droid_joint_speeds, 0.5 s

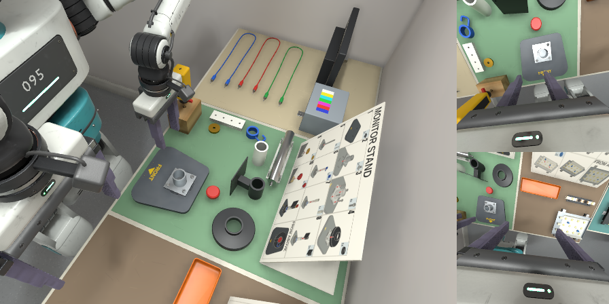R joints 131 45 -98 105 -56 103 -118, 380 -200 357, 0 0 -100, 0 -100 0, 128. L joints 113 41 -106 131 102 -78 81, 319 134 160, 1 -1 -100, -10 -99 1, 60. Torso joints 362. Base. Camera 607 -271 770, -16 55 -82, 94 33 4

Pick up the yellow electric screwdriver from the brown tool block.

[0.00, 0.00, 0.00, 0.00, 0.00, 0.00, 0.00, 0.00, 0.10, 0.36, 0.15, 0.11, 0.18, -0.24, -0.91, 0.54, 0.000, 0.000, 0.000, 0.000]
